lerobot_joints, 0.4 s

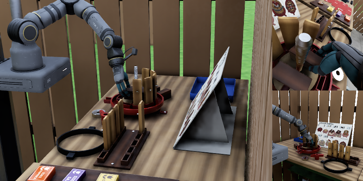R joints -62 66 -65 110 53 33 75, 515 -7 98, 34 19 -92, 0 -98 -20, 26, tips 12 20 104, 19 58 105, 5 59 105. Torso joints 577. Base. Camera 984 -1471 670, -27 90 -35, 96 27 -4
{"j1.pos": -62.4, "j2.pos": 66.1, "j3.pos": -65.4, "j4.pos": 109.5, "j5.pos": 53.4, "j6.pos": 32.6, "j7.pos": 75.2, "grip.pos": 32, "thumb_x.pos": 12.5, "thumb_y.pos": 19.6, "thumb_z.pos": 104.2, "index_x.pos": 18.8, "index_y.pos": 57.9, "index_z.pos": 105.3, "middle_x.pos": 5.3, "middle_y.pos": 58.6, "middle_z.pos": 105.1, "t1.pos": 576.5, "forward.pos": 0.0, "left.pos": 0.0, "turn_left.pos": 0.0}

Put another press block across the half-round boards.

{"j1.pos": -62.2, "j2.pos": 66.3, "j3.pos": -63.9, "j4.pos": 110.5, "j5.pos": 55.2, "j6.pos": 29.1, "j7.pos": 74.8, "grip.pos": 14, "thumb_x.pos": 17.4, "thumb_y.pos": 57.5, "thumb_z.pos": 86.0, "index_x.pos": 17.0, "index_y.pos": 36.8, "index_z.pos": 97.3, "middle_x.pos": 4.4, "middle_y.pos": 38.8, "middle_z.pos": 96.2, "t1.pos": 576.6, "forward.pos": 0.0, "left.pos": 0.1, "turn_left.pos": 0.0}
